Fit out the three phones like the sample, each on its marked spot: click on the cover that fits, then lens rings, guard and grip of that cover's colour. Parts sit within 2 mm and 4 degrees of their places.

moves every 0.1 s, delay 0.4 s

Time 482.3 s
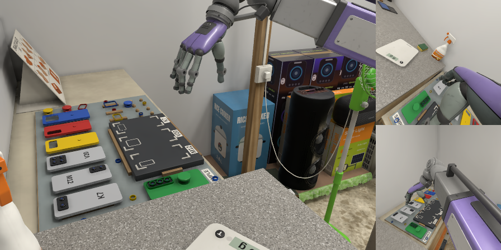C527 R511558413500600500427500431093t515490622i521603619m504605623r487605619l472601598e551515428

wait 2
Ri501500500r500493502l500498501
Ri502500500m501500500r500464501l501481507
Rm502500500r501442485l504457503
Rm502500500r503440464l509440481
Ri501500500r504463462l509453467
Rr503485473
Rr501497492l502496488
Rr500499497l502499498
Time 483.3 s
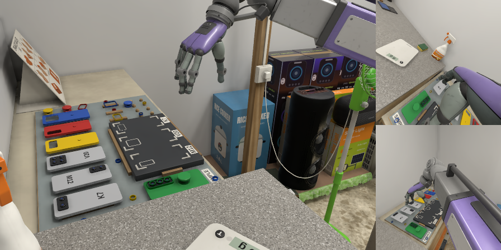C527 R511558413500600500427500431093t515490622i523603619m505605623r487569620l473580605e551515428

R500497500r500500498l501499498
R500490500e500490500
R501481500e500482500
R501475499r500500498l501500498e500476500
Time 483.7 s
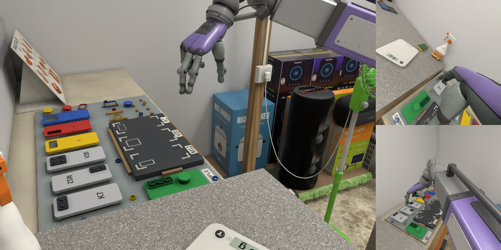C527 R511558413500600500427500431093t515490622i524603619m506605623r491532582l481534574e551515428

R501475499l501500499e500476500
R500479499e500479500
R500488500
hold
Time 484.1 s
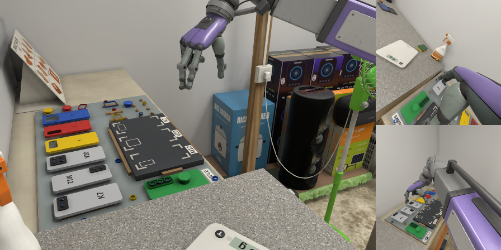C527 R511554413500600500427500431093t515490622i524603619m506605623r491532580l481533572e551512428

hold
hold
hold
B500498501
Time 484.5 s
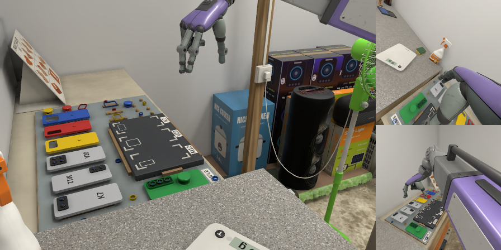C527 R511546413500600500427500431093t515490622i524603619m506605623r491532579l482532571e551504428

B503490508
B507477518
B510469525
B509472522
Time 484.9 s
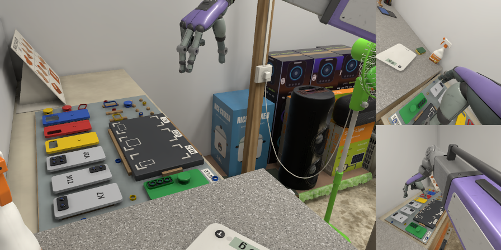C527 R511546413500600500427500431093t515490622i524603619m506605623r491532579l482532571e551504428

B505484512
B503488509
B505480516
B507470523
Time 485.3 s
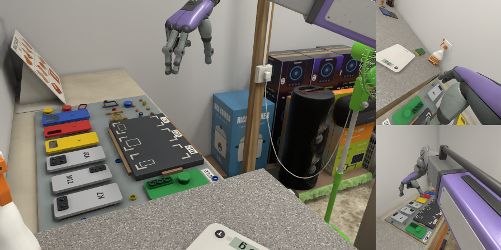C527 R501546410500600500431500427093t515490622i524603619m506605623r491532579l482532571e543504427

B507469523
B504481514
B503488509
B503482514
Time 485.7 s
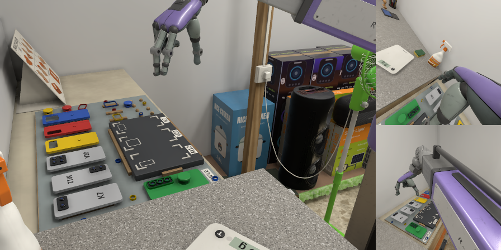C527 R496545407500600500434500425093t515490622i524603619m506605623r491532579l482532571e535504426

B505471522
B505468523
B504476516
B500488509
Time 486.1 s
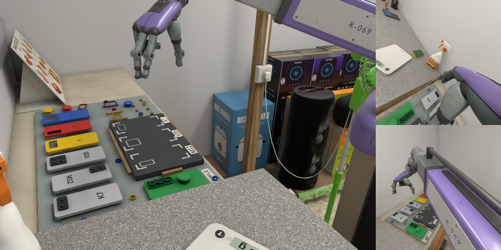C527 R488545404500600500438500422093t515490622i524603619m506605623r491532579l482532571e526503424

B493490510
B484481518
B477468527
B473461533
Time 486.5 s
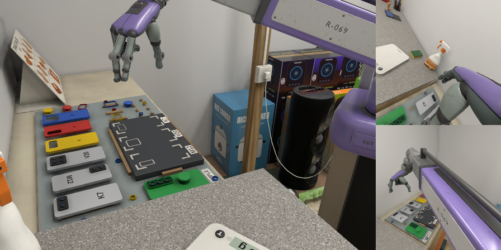C527 R477546402501600500442500418093t515490622i524603619m506605623r491532579l482532571e515504423

B472458536
B473460535
B477466530
B482475522
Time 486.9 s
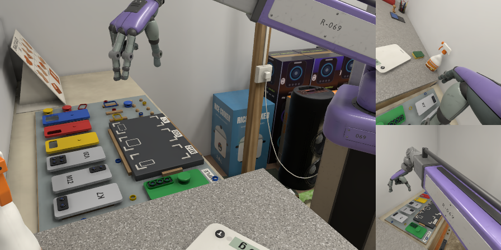C527 R476546403500600500447500415093t515490622i524603619m506605623r491532579l482532571e512504427

B490486512
B494492508
B490489512
B479480522
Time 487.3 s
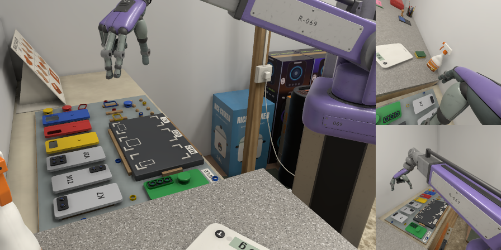C527 R471546407501600500456500410093t515490622i524603619m506605623r491532579l482532571e503504434

B470470531
B465463538
B463462539
B466466536
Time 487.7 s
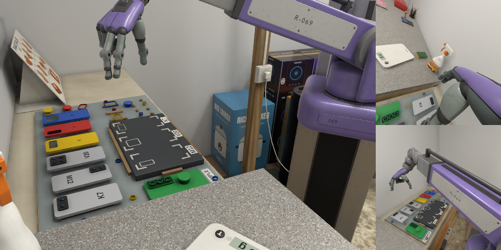C527 R471546406500600501459501409093t515490622i524603619m506605623r491532579l482532571e502504435

B473473528
B483482519
B493492509
B492493509
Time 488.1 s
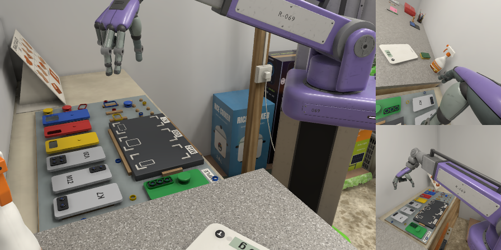C527 R469545413500600500469500405093t515490622i524603619m506605623r491532579l482532571e498503443

B481487518
B468477529
B460470536
B457467539
